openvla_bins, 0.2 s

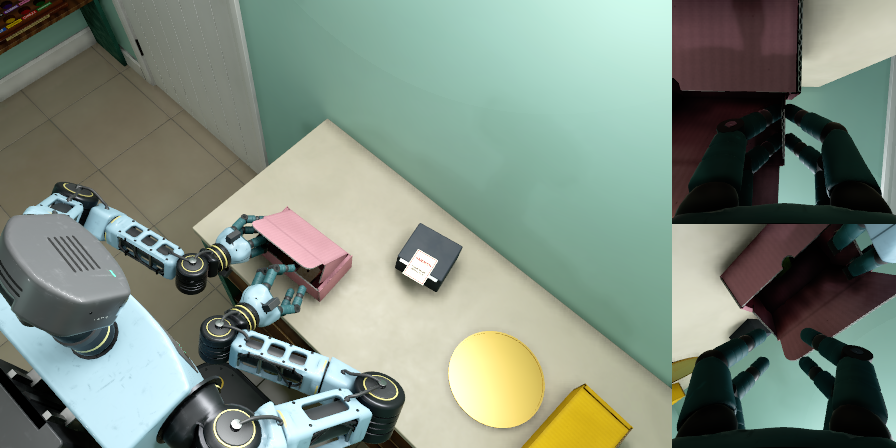R -99 122 1170, 53 -41 74, -43 -89 -18, 34, tips 18 -26 131, 19 25 131, -19 25 131, -19 -25 131. L -170 8 1306, 61 -44 66, -75 -58 31, 0, tips 19 6 131, 19 -7 131, -19 -6 131, -19 6 130. Base. Camera 1270, 1 -46 -89

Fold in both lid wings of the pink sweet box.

124 122 126 142 112 148 79 128 128 128 128 128 128 128 128 128 128 128 128 128 128 128 128 128 128 0 128 128 128 128 128 128 128 128 128 128 128 128 128 128 128
